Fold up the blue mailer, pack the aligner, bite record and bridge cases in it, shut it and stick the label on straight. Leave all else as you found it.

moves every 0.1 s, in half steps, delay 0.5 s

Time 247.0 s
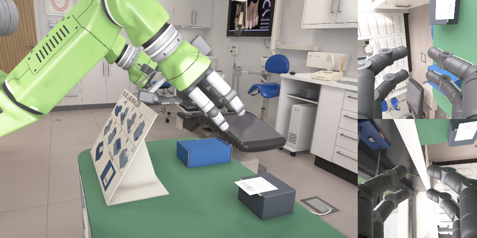C515 R522529371568571516477500597025t519480647i518520647m482520647r482480647e420532351 L504538433583551524451586486025t518521646i518479646m482479647r482521646e391547438

L536604462504496481500
L548596479506498482500
L564580498505498484500
L572564514504500485500
L574554525504502488500
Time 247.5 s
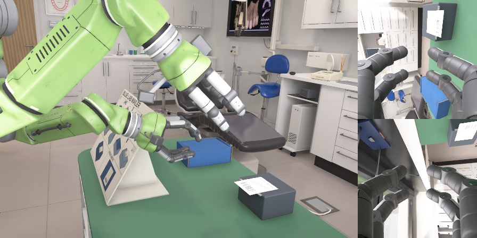C515 R522529371568571516477500597025t519480647i518520647m482520647r482480647e420532351 L512568420588533534469594489025t518521646i518479646m482479647r482521646e390557436

L570548527503502490500
L561544526
L549540522501502498500
L528524513
hold
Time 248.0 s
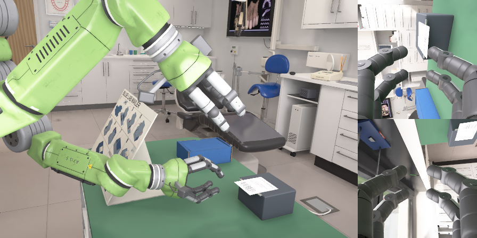C515 R522529371568571516477500597025t519480647i518520647m482520647r482480647e420532351 L530589420591519537483598493025t518521646i518479646m482479647r482521646e405560430

hold
hold
hold
hold
L500498503
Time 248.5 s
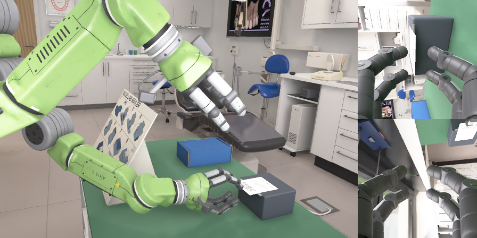C515 R523529371568572516477500597025t519480647i518520647m482520647r482480647e420532351 L541597425592516536485599495025t518521646i518479646m482479647r482521646e417557427

hold
hold
hold
L512498507t500495500i500504500m500505500r500496500
L528498513
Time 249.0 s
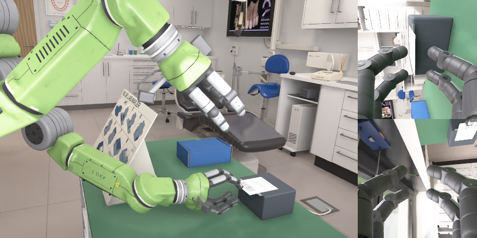C515 R522529371568571516477500597025t519480647i518520647m482520647r482480647e420532351 L541597425592516536485599495025t518521646i518479646m482479647r482521646e417557428

L534498515t500495500i500504500m500505500r500496500
L530498513t500495500i500504500m500505500r500495500
L517498508t500495500i500504500m500505500
Lt500495500i500504500m500505500r500495500
Lt500495500i500505500m500506500r500495500
Lt500495500i500505500m500506500r500495500
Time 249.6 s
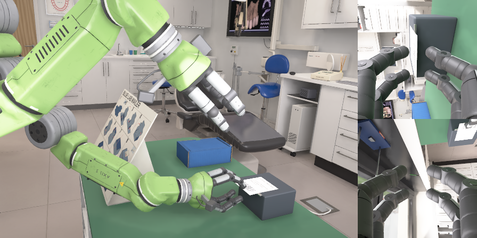C515 R522529371568571516477500597025t519480647i518520647m482520647r482480647e420532351 L545597427592516536485599495018t518516646i518483646m482483647r482518646e422554427

Lt500495500i500505500m500506500r500495500
L499498502i500505500r500495500
Lt500499500i500501500m500502499r500497500
Lt500496498i500506497m500508496r500494497
Lt500491495i500512494m500514493r500489494
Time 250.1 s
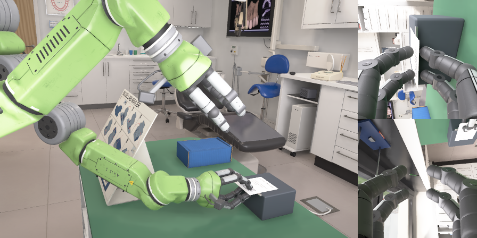C515 R522529371568571516477500597025t519480647i518520647m482520647r482480647e420532351 L548597428592516536485599495004t518508647i518489646m482491647r482511647e425552427

Lt500489494i500515492m500518491r500485492
hold
L496486502496500505500
L499472502495500514500
L502452504493500520500
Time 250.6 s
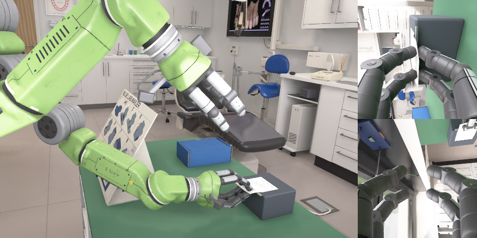C515 R522529371568571516477500597025t519480647i518520647m482520647r482480647e420532351 L548597428592516536485599495000t518506647i518492646m482494647r482507646e425552427

L504434505492500521500
L493424500493500520500
L474426491494500518500
L449436482495500514500
L429444474497500508500
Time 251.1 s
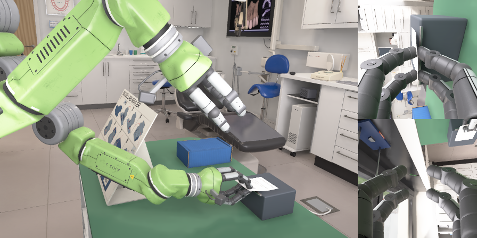C515 R523529371568572516477500597025t519480647i518520647m482520647r482480647e420532351 L549593428590523536478597492000t519504646i518493646m482495646r482506646e422552429

L419446474498500506500
L418444479
L423438490498500506500
L428432503498502509500
L436422522498504509500
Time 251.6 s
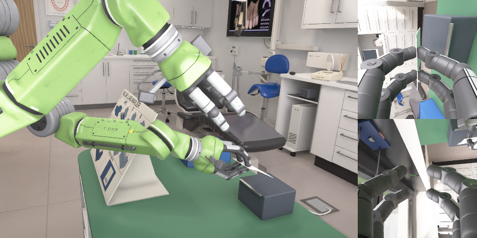C515 R523529371568572517477500597025t519480647i518520647m482520647r482480647e420532351 L541575426586539533464592486000t519504646i518493646m482495646r482506646e413549430

L444418535497504510500
L449416544497504510500
L453414550497506510500
L454414551497506510500
L452412551499506512500
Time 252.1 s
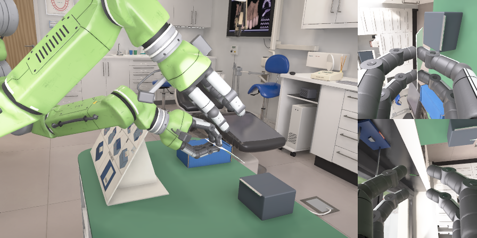C515 R522529371568572517477500597025t519480647i518520647m482520647r482480647e420532351 L521558422584545530458589485000t518504646i518493646m482495646r482506646e398548434

L452414551498506513500e507472510
L457420548496504512500e524480508
Re503500500 L473450530500502507500e524492501
hold
hold
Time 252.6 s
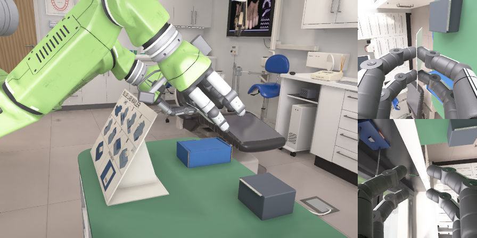C515 R522529371568571516477500597025t519480647i518520647m482520647r482480647e420532351 L507535433582553522449585486000t518504646i518493646m482495646r482506646e393541438

hold
hold
hold
L496500502
hold
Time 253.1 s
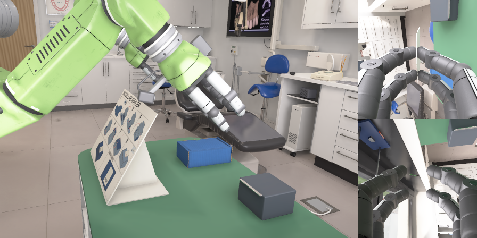C515 R522529371568572516477500597025t519480647i518520647m482520647r482480647e420532351 L500521440579558519443581487000t518504646i518493646m482495646r482506646e396538439

hold
hold
B500501499
B498505498
B496511496
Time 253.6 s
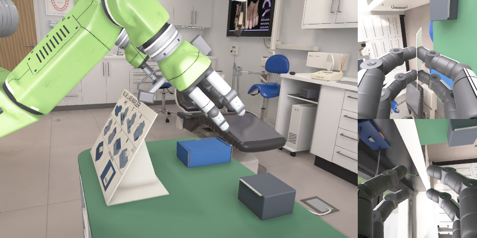C515 R522529371568571516477500597025t519480647i518520647m482520647r482480647e420532351 L500522441579559519443581487000t518504646i518493646m482495646r482506646e396539439

B495517494
B494522492
B491528489
B490533487
B489538485
B487542484
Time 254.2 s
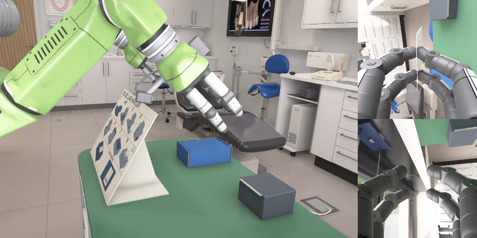C515 R520529373568571516478500597025t519480647i518520647m482520647r482480647e417532354 L498522442579559518443581487000t518504646i518493646m482495646r482506646e394539443

B485547482
B485551480
B484555479
B483558478
B482561477
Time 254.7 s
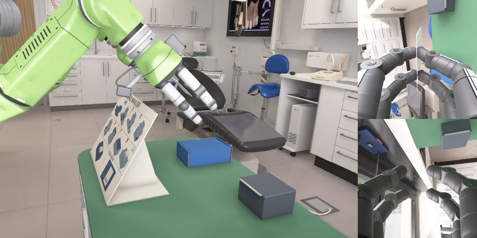C515 R509529383569572512483500598025t519480647i518520647m482520647r482480647e406532369 L491522453580559514442581490000t518504646i518493646m482495646r482506646e387539459

B481564475
B481566474
B480567474
B480568474
B480570474
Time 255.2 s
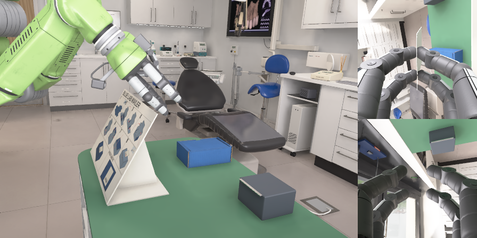C515 R493529399570571506491500600025t519480647i518520647m482520647r482480647e388532394 L480522471581559508442581495000t518504646i518493646m482495646r482506646e377539485

B480570473
B479570473
B480570473
B480568474
B481566474
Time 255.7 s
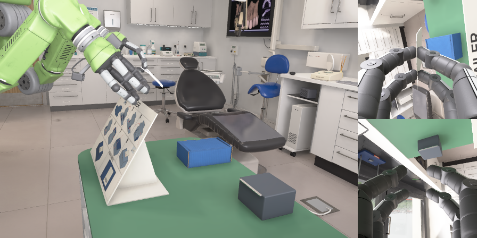C515 R474529421570571499501500600025t519480647i518520647m482520647r482480647e370532426 L469521494581559500441581501000t518504646i518493646m482495646r482506646e368539518

B481564475
B482562476
B482559477
B484555479
B485552480
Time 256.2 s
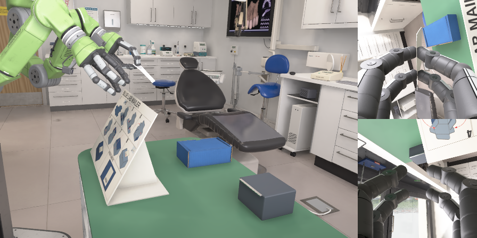C515 R458529445570571492511500599025t519480647i518520647m482520647r482480647e355532461 L460522518581559491442581507000t518504646i518493646m482495646r482506646e363539552

B486548482
B486544483
B488539485
B490534487
B491529489
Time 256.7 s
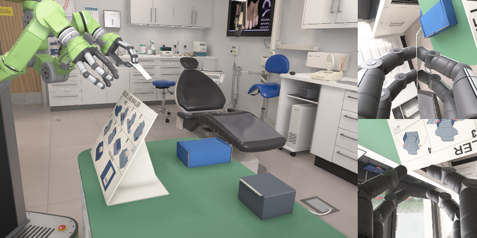C515 R447529467569571486520500598025t519480647i518520647m482520647r482480647e345532491 L455522539580559484443581512000t518504646i518493646m482495646r482506646e361539581

B492524491
B494518493
B497512495
L495498496500500500500 B498506497
L498500496 B500503498
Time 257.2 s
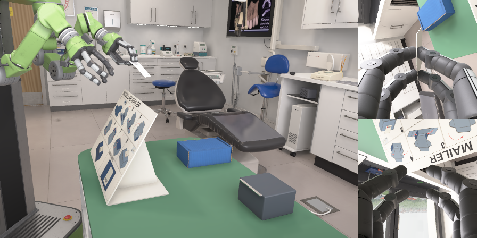C515 R440529481568571482525500597025t519480647i518520647m482520647r482480647e340532511 L453522553578559480443581515000t518504646i518493646m482495646r482506646e361539600

B502505497
B504510493
B507515488
B510521484
Li500513494m500517491 B512527480
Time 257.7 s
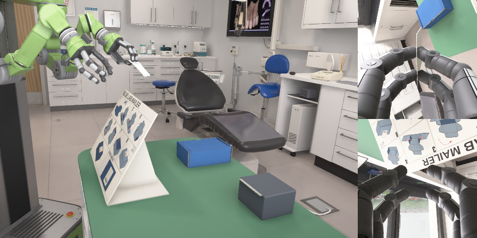C515 R439529485567571481527500596025t519480647i518520647m482520647r482480647e339532516 L452522557578559478443581516000t518504646i518493646m482495646r482506646e361539606

B514532476
B516536473
B518540469
B521544466
B523548463
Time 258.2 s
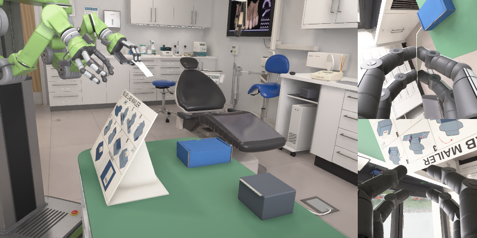C515 R440529487566571478531500595025t519480647i518520647m482520647r482480647e343532523 L457522557577559475444581519000t518504646i518493646m482495646r482506646e369539611

B524552461
B526556458
B528558455
B529560453
B530562452
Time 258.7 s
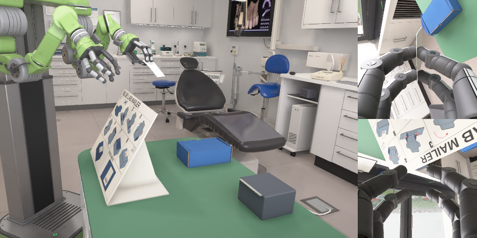C515 R445529490563571470543500590025t519480647i518520647m482520647r482480647e353532538 L471522559573559466447581525000t518504646i518493646m482495646r482506646e390539623

B531564452
B531565451
B532566449
B532566449
B532566449
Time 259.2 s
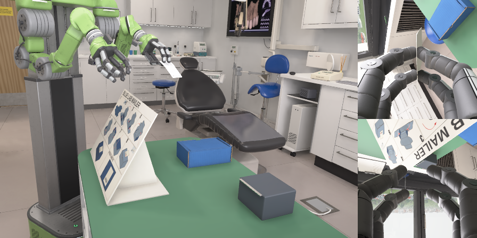C515 R453529495557571460558500582025t519480647i518520647m482520647r482480647e371532558 L490522558566559453452581534000t518504646i518493646m482495646r482506646e421539635

B531564451
B530563452
L496498499 B530561452
B529559454
B527557456
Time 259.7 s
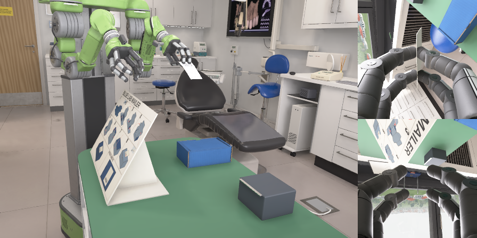C515 R463529498548571449572500569025t519480647i518520647m482520647r482480647e394532576 L512522553556559441460581542000t518504646i518493646m482495646r482506646e459539642

B525554459
B524552461
B523548464
B521543467
B518539470
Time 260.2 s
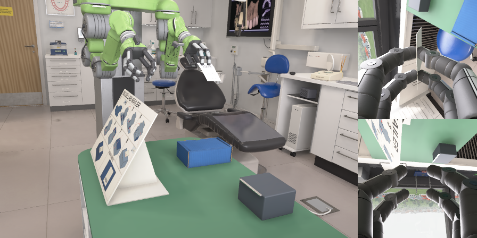C515 R473529499538572442583500555025t519480647i518520647m482520647r482480647e418532588 L530522544545559432468581549000t518504646i518493646m482495646r482506646e493539641

B515535473
B514530477
B511525481
B509520485
B506514489
